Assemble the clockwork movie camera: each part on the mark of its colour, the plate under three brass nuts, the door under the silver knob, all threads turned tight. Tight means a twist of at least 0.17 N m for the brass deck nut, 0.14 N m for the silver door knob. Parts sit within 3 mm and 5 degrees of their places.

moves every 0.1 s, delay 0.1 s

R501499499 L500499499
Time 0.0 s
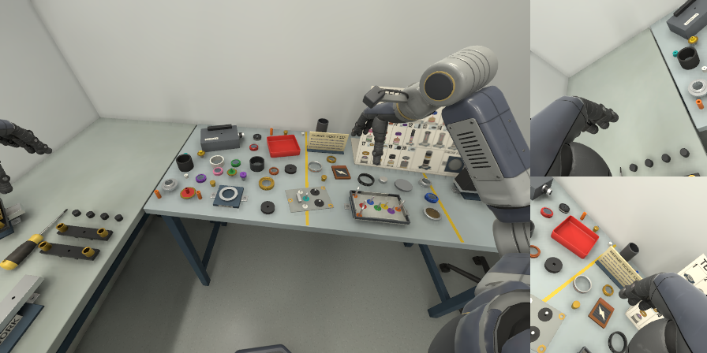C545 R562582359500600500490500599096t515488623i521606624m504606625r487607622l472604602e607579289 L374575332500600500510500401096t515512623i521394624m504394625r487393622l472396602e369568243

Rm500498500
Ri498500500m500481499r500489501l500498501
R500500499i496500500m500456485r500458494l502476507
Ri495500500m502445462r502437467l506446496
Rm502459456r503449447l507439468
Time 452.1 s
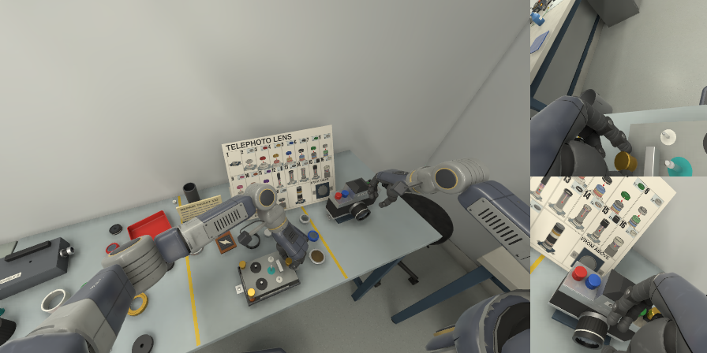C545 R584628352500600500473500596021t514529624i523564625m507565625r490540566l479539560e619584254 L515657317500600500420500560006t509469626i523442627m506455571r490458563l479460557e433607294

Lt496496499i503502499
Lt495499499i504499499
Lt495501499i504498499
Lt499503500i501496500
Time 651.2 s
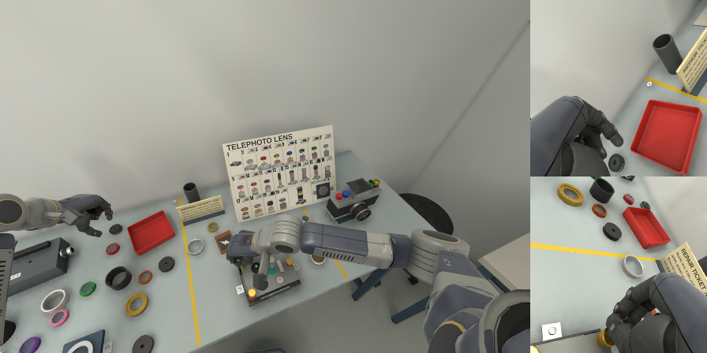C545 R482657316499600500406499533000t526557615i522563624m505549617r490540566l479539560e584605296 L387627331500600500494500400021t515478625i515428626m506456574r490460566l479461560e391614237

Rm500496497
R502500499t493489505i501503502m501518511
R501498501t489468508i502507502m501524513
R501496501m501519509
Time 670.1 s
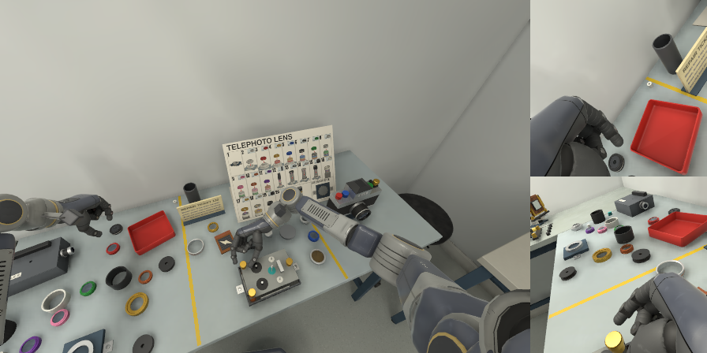C545 R482658317480558421403500525018t515524624i515569625m506544574r490540566l478539560e569612297 L387628331500600500494500400021t515478625i515428626m506456574r490460566l479461560e391614238

hold
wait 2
Rt500504500i500495500
hold
Rt500504500i500494500
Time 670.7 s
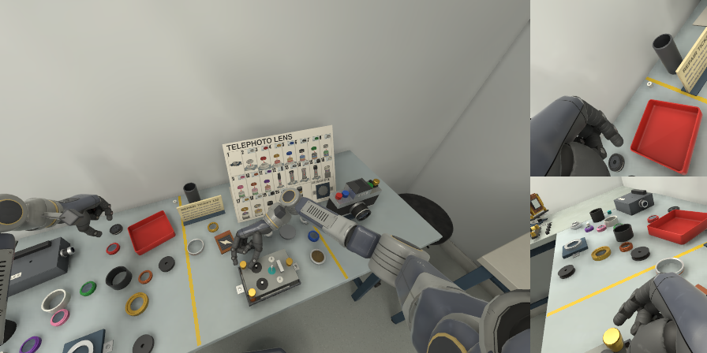C545 R481658317480559421403500525014t515526624i515566626m506544574r490540566l478539560e569613297 L387628331500600500494500400021t515478625i515428626m506456574r490460566l479461560e391614238

Rt500503500i500494500
Rt500503500i501494500
Rt500503500i501494500
Rt500505499i501493498
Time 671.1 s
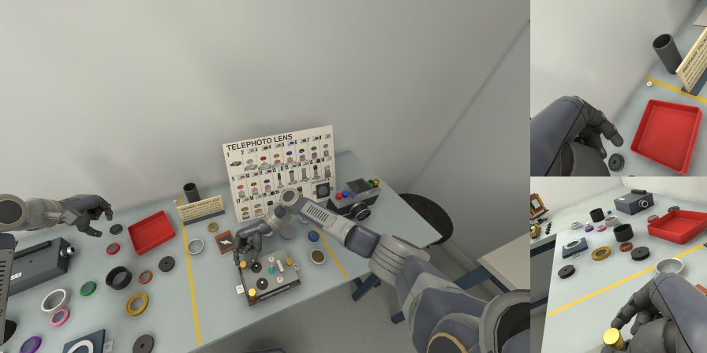C545 R481658317480559422403500525009t515529624i515561626m506544574r490540566l478539560e569613297 L387628331500600500494500400021t515478625i515428626m506456574r490460566l479461560e391614238

Rt502520493i504479491m500500498r500500498l501500498
Rt504533486i507467483m500500497r500500497
Rt505536483i507464480m500500497l501500497
Rt505537483i507464480m500500497r500500497
Rm500500497r500500497l501500498
Rm500500497r500500497l501500498
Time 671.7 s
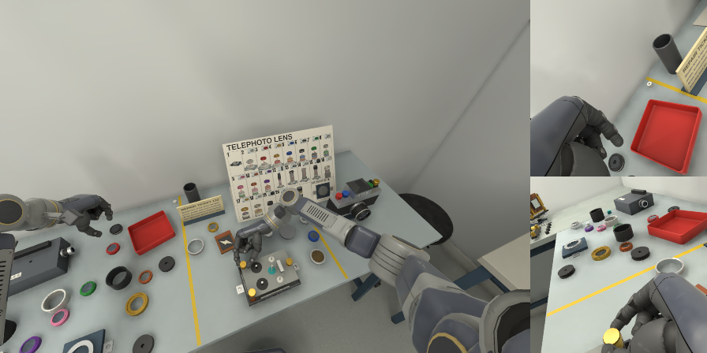C545 R481658317480559422403500525006t515531624i516559625m507544570r490540562l479539556e569613297 L387627331500600500494500400021t515478625i515428626m506456574r490460566l479461560e391614238

Rm500500497r500500497l500500498
hold
Rm500500497r500501497l500500498
hold
Rm500500497l500501498
Rm500500497r499501498
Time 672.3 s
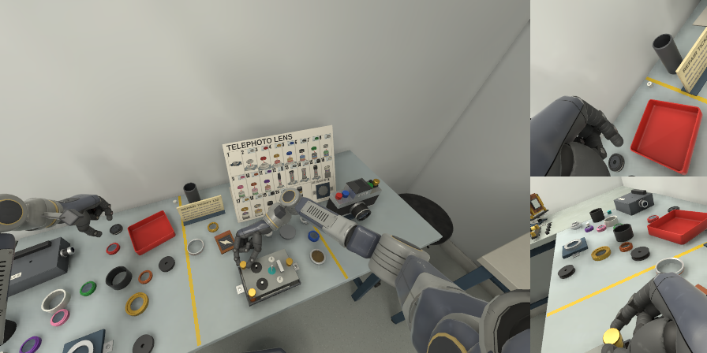C545 R481658317480559422403500525006t515531624i516559625m507544565r490541558l479540553e569613297 L387628331500600500494500400021t515478625i515428626m506456574r490460566l479461560e391614238

hold
hold
Rm500501500r500502499l500501499
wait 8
R502500499500504500500e506500498
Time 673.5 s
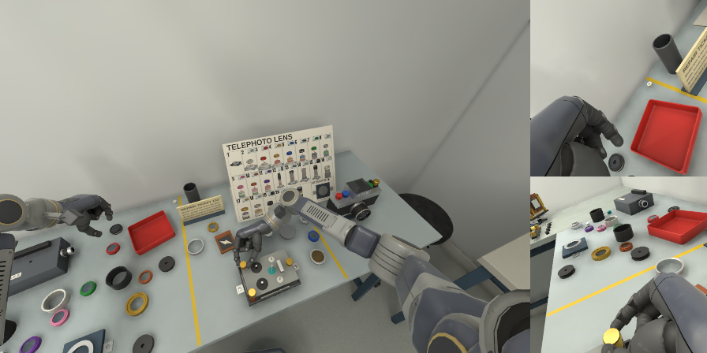C545 R481658317480559422403500525007t515531624i516559625m507545563r490543556l478541551e569613297 L387628331500600500494500400021t515478625i515428626m506456574r490460566l479461560e391614238

R503500498500511500500
R504500498500516500500
R504500498500518500500
R503500498500515500500
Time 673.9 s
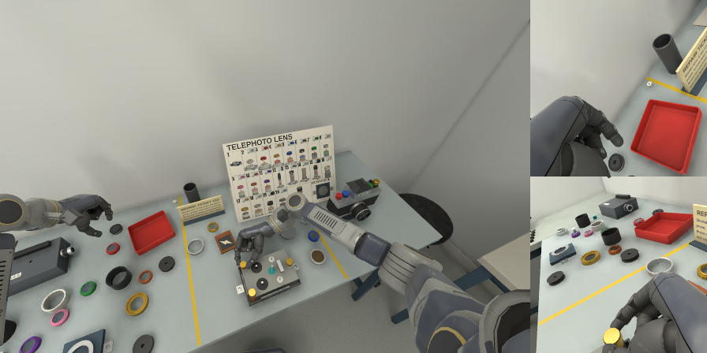C545 R482658317467558426409500541006t513532623i516560626m507545563r490543556l478541551e577617288 L387627331500600500494500400021t515478625i515428626m506456574r490460566l479461560e390614238

hold
hold
hold
R501501500500508500500t509534484i508462479
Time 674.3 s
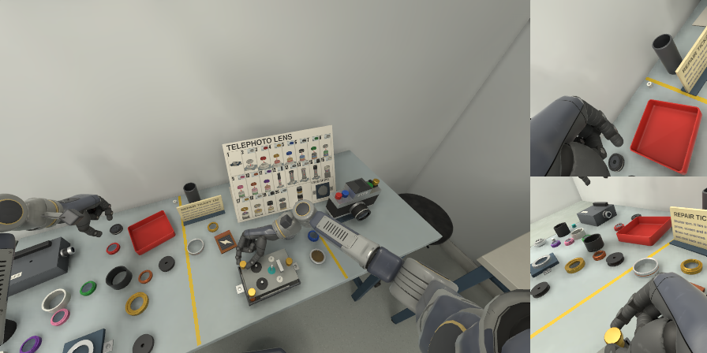C545 R482658317460558429413500549006t512532623i516561626m507545563r490543556l478541551e578618286 L387627331500600500494500400021t515478625i515428626m506456574r490460566l479461560e390614238

R502501499500516500500e513510474
R503501499501519500500
R501500496500518500500
R500500496500511501500
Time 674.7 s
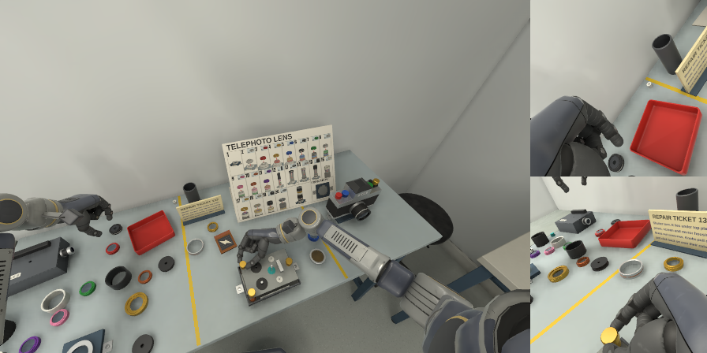C545 R483658318445559441426500568004t515532623i516557625m507545563r490543556l478541551e583622273 L387627331500600500494500400021t515478625i515428626m506456574r490460566l479461560e390614238

Rt506526488i506473484
R495498490t507521490i506473484
Rt506516493i504478488r500500501
R496498489t504486505i498513503m499499508r500497507l501498506
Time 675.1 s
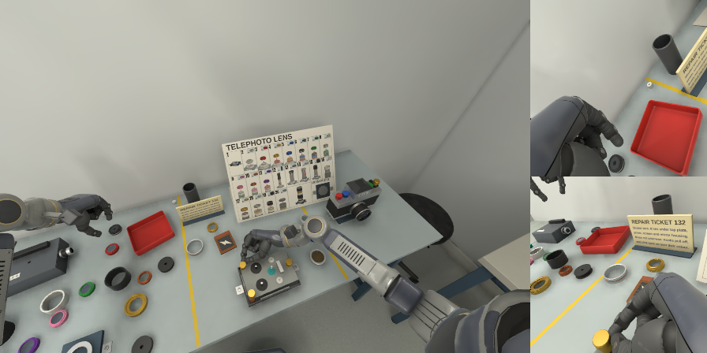C545 R483658318441559445432500573000t511545619i517551623m507545563r490543556l478541551e583623270 L387627330500600500494500400021t515478625i515428626m506456574r490460566l479461560e390614237

R496498487t504478505i498519502
R496497485i497521502
Rt507476505m500500502r500500502
Rt506488501i500504500m500500502r500500502l500500502
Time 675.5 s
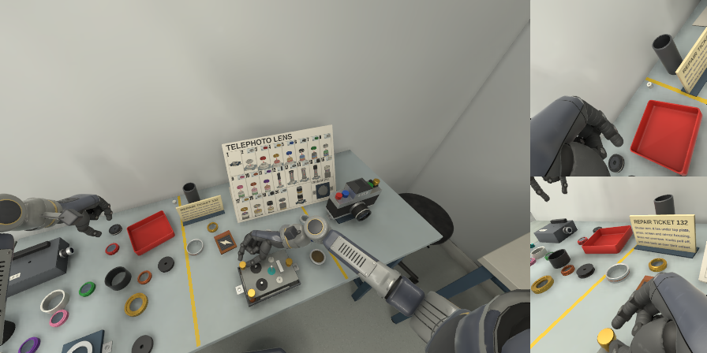C545 R482657316441558444431500572015t513527624i515570625m506544571r490540563l479539557e583623269 L387627330500600500494500400021t515478625i515428626m506456574r490460566l479461560e390614238

R500500499t501497500i500499500m500500502r500500502
Rt499502500m500500502r500500502l500500502
Ri500498500m500500502r500500502
R501500499500499500500
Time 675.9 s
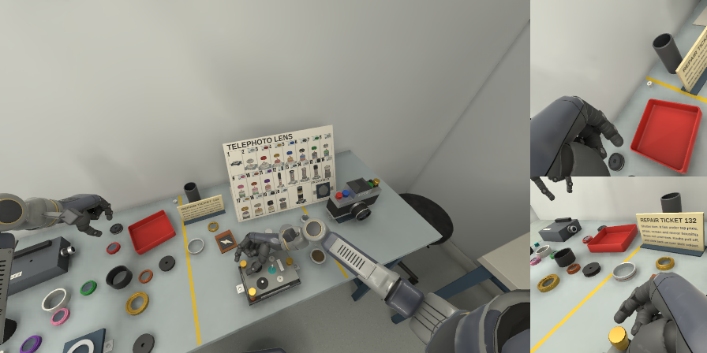C545 R482658316442558444431500572021t515522624i515572626m506544573r490540565l478539559e584623269 L387627331500600500494500400021t515478625i515428626m506456574r490460566l479461560e390614238

R500500499500492500500
R498500500500485500500
R497499501500483500500
R497499500500482500500e488486535
